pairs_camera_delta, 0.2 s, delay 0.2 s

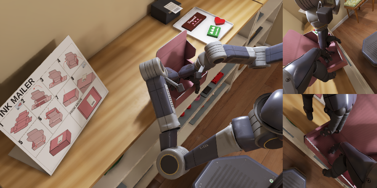R 199 -22 1282, 16 71 68, -85 -25 46, 61, tips 15 8 124, 23 80 125, 7 88 123, -10 41 66, -21 39 60. L 101 -12 1191, -7 61 79, -61 60 -52, 40, tips 15 -19 124, 24 -74 125, 6 -74 125, -10 -40 66, -21 -39 60. Base. Camera 1816, 1 -62 -79

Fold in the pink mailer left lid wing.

R: position x=+4 y=+13 z=+12 rotation rx=-2.0 ry=+2.4 rz=-2.0 grip=+11 thumb thumb_x=+0 thumb_y=+0 thumb_z=+0 index index_x=+2 index_y=+10 index_z=+0 middle middle_x=+0 middle_y=+10 middle_z=+5 ring ring_x=+0 ring_y=+0 ring_z=+0 little little_x=+0 little_y=+0 little_z=+0 | L: position x=-18 y=+13 z=-13 rotation rx=-2.5 ry=+2.7 rz=-17.1 thumb thumb_x=+0 thumb_y=+0 thumb_z=+0 index index_x=+0 index_y=+0 index_z=+0 middle middle_x=+0 middle_y=+0 middle_z=+0 ring ring_x=+0 ring_y=+0 ring_z=+0 little little_x=+0 little_y=+0 little_z=-1 | base forward=+0 left=+0 turn_left=+0.0
